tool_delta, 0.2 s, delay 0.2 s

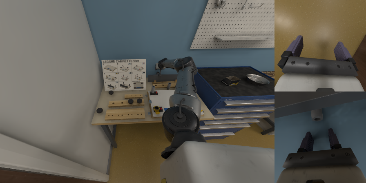R 236 520 909, -3 71 70, -100 0 -5, 46. L 51 1098 -449, 27 84 -46, -96 19 -23, 94. Base. Head -85 44. Camera 1490, 0 69 72, 100 0 0

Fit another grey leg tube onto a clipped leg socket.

R506500504 L500500500 B500500500 E501500
